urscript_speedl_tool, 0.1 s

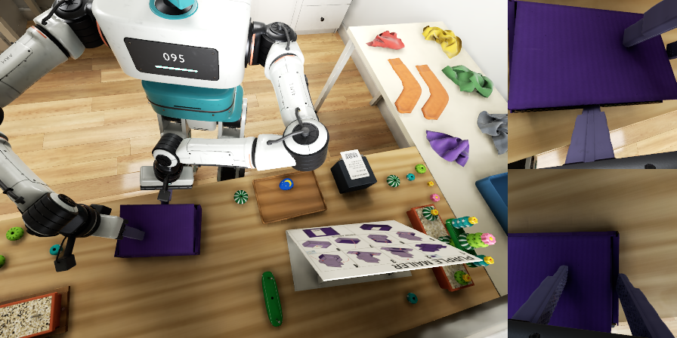R -288 717 96, 14 99 0, -98 14 13, 70. L -200 727 193, -23 95 -22, -95 -27 -16, 0. Base. Camera 819, 10 91 40, 99 -11 0

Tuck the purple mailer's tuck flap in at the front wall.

speedl(in_tool([-0.002, 0.001, 0.004, 0.00, 0.00, 0.00]), a=5) # right
rq_move(116) # right
speedl(in_tool([0.000, 0.000, 0.000, 0.00, 0.00, 0.00]), a=5) # left
rq_move(255) # left
set_base([0.000, 0.000, 0.00])
